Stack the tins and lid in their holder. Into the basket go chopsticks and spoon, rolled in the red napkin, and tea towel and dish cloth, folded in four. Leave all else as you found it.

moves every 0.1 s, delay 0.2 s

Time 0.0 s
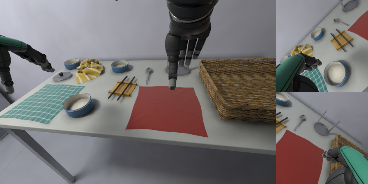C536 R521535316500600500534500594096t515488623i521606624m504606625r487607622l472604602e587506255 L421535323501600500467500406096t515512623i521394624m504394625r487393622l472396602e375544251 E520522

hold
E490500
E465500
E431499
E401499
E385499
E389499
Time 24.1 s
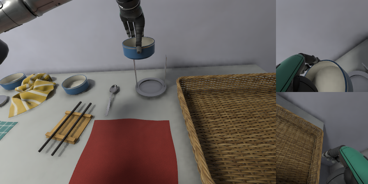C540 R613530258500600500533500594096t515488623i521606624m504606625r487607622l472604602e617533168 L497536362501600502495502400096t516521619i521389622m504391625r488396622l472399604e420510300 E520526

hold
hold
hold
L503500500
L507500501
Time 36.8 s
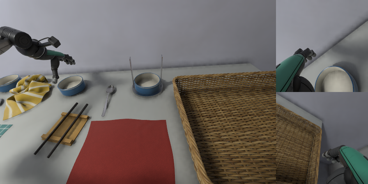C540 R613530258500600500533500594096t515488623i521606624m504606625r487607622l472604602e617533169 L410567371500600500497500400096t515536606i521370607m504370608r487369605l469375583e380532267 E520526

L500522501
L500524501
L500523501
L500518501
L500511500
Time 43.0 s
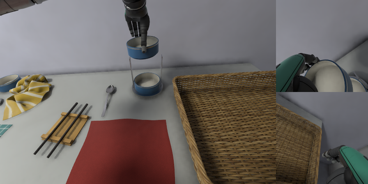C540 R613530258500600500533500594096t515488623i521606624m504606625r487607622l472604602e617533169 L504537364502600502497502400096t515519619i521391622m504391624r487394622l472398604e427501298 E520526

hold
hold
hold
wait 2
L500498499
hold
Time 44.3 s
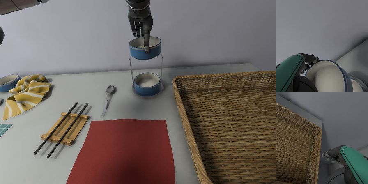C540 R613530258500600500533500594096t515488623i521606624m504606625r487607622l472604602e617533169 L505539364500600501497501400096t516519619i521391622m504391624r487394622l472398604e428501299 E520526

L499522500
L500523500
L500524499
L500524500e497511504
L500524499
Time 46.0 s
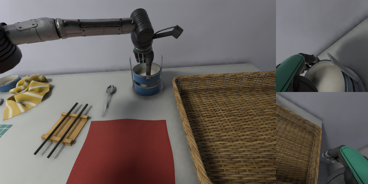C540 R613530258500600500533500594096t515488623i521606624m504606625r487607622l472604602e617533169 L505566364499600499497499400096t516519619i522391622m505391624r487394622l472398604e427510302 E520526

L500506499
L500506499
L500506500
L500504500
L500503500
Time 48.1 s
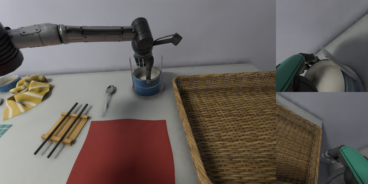C540 R613530258500600500533500594096t515488623i521606624m504606625r487607622l472604602e617533169 L505571364499600499497499400096t516522618i522388621m505389623r487392621l472397603e427511303 E520526

Lt499511491i499488491m500486489r500483488l499483485
Lt497511490i499486488m500485488r500482486l497479481
Lt498506494i500490492
Lt500503496i500494495r500494494
hold
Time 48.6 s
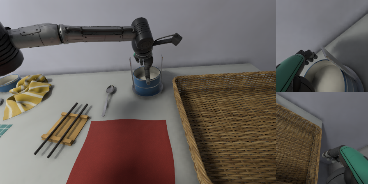C540 R613530258500600500533500594096t515488623i521606624m504606625r487607622l472604602e617533169 L505571364499600500497500400096t514535608i521373609m505371610r487372607l470377586e427511303 E520526

hold
L500499500r500499500
hold
L500498500
hold
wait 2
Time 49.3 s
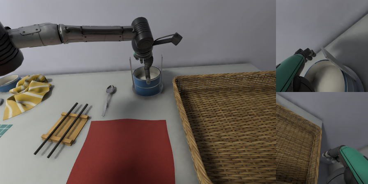C540 R613530258500600500533500594096t515488623i521606624m504606625r487607622l472604602e617533169 L505570364499600500497500400096t515536606i521370607m505370609r487369604l469375583e427511303 E520526

L500492499
L500482499
L500472500e497495497
L499467500e499493497
L499463500500500499500
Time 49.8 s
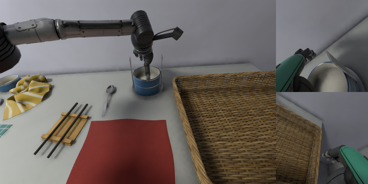C540 R613530258500600500533500594096t515488623i521606624m504606625r487607622l472604602e617533169 L505563363499600500497500400096t515536606i521370607m505370609r487369604l469375583e427509302 E520526

L500460500
L500465499
L500471499
L500478500
L500483501
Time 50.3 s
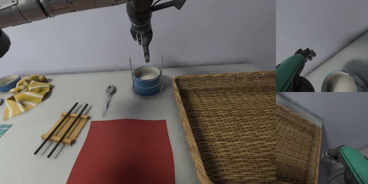C540 R613530258500600500533500594096t515488623i521606624m504606625r487607622l472604602e617533169 L505545363500600500497500400096t515536606i521370607m505370609r487369604l469375583e427503300 E520526

L500491500
hold
hold
hold
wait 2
B499504501
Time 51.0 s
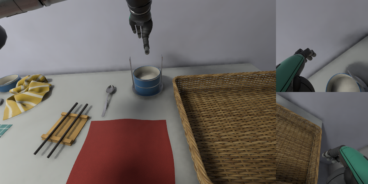C540 R613530258500600500533500594096t515488623i521606624m504606625r487607622l472604602e617533169 L505541363500600500497500400096t515536606i521370607m505370609r487369604l469375583e428501299 E520526

B498511502
B496518504
B495526506
B493533508
B492539509
B491545510
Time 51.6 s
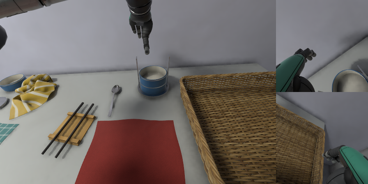C540 R613530258500600500533500594096t515488623i521606624m504606625r487607622l472604602e614533170 L505541363500600500497500400096t515536606i521370607m505370609r487369604l469375583e425501299 E520526

B490550511
B489554512
B488558514
B487561514
B487561514
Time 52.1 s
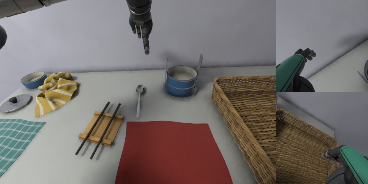C540 R613530258500600500533500594096t515488623i521606624m504606625r487607622l472604602e613533170 L505541363500600500497500400096t515536606i521370607m505370609r487369604l469375583e424501299 E520526

B487562514
B487561514
B487560514
B488557513
B489553512
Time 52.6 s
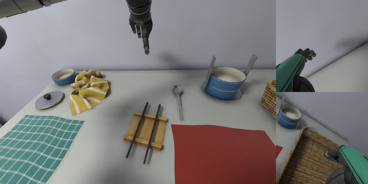C540 R613530258500600500533500594096t515488623i521606624m504606625r487607622l472604602e614533170 L505541363500600500497500400096t515536606i521370607m505370609r487369604l469375583e424501299 E520526

B490548511
B491543510
B492538509
B494531508
B496524506
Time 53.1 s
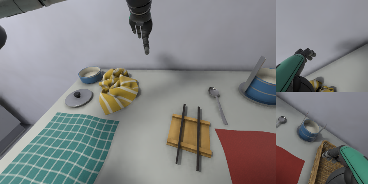C540 R613530258500600500533500594096t515488623i521606624m504606625r487607622l472604602e615533169 L505541363500600500497500400096t515536606i521370607m505370609r487369604l469375583e426501299 E520526

B497516504
B498508501
hold
hold
hold
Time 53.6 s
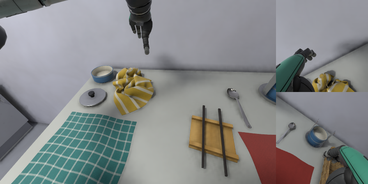C540 R613530258500600500533500594096t515488623i521606624m504606625r487607622l472604602e617533169 L505541363500600500497500400096t515536606i521370607m505370609r487369604l469375583e429501299 E520526

hold
hold
hold
hold
L491501503
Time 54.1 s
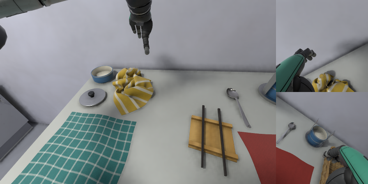C540 R613530258500600500533500594096t515488623i521606624m504606625r487607622l472604602e617533169 L505541363500600500497500400096t515536606i521370607m505370609r487369604l469375583e428501299 E520526

L480502508500501500500
L469503512
L463504515500502500500
L460506516
L459507517500502500500
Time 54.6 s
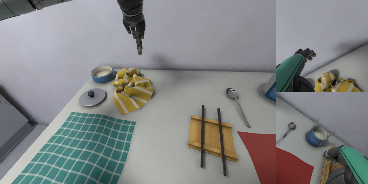C540 R613530258500600500533500594096t515488623i521606624m504606625r487607622l472604602e617533169 L495542367500600500495500400096t515536606i521370607m505370609r487369604l469375583e420503297 E520526

L458508517e476514494
L458508517500501500500e478515494
L459509516500502500500
L461510516
L463514516500502500500
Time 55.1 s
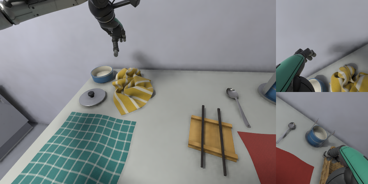C540 R613530258500600500533500594096t515488623i521606624m504606625r487607622l472604602e617533169 L473546376500600500492500400096t515536606i521370607m505370609r487369604l469375583e408510294 E520526

L465518515500502500500
L467524516500502500500
L469527516500502500500
L474528514500502500500
L479524511501502500500
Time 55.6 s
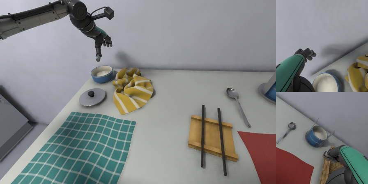C540 R613530258500600500533500594096t515488623i521606624m504606625r487607622l472604602e617533169 L455555385500600500488500401096t515536606i521370607m505370609r487369604l469375583e402516292 E520526

L484518508
L488513506500501501500
L494506503
hold
L500500500
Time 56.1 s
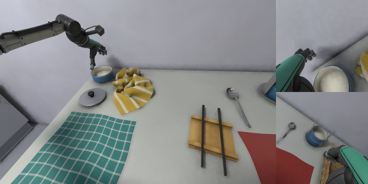C540 R613530258500600500533500594096t515488623i521606624m504606625r487607622l472604602e617533169 L445566390500600500485500401096t515536606i521370607m505370609r487369604l469375584e401519292 E520526

hold
L500501500
L500504501
L500510503
L500517506
L500521507e506500505
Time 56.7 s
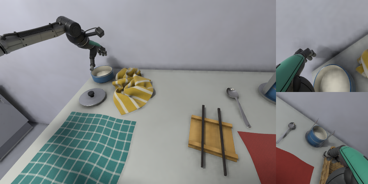C540 R613530258500600500533500594096t515488623i521606624m504606625r487607622l472604602e617533169 L445567391499600500485500401096t515536606i521370607m505370609r487369604l469375584e401520292 E520526

L500524505e505498503
L500523502e503500502
L500518501e502503502
L500511501e501500500
Le501498500
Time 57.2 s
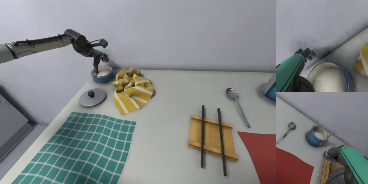C540 R613530258500600500533500594096t515488623i521606624m504606625r487607622l472604602e617533169 L445579393499600499485499401096t515536606i521370607m505370609r487369604l469375584e404520294 E520526

hold
hold
L500500500
hold
hold
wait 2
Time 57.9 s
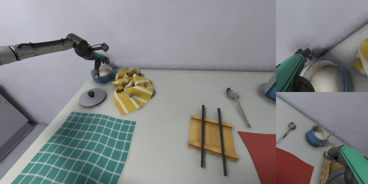C540 R613530258500600500533500594096t515488623i521606624m504606625r487607622l472604602e617533169 L445581393500600500485500401096t515536606i521370607m505370609r487369604l469375584e404520294 E520526

hold
Lt500495506i500506505m499506505r500506505l502505506
Lt500489510i500511509m499511509r500512509l502510511
Lt500489509i500512510m500512510r500512510l502511511
Lt500491507i500512509m500512509r500512509l501511510
Li500512508m500513508r500511508l500511508
Lt500504497i500506504m500501500r500506504l500503502
Lt500503496i500501499m500498497r500502501
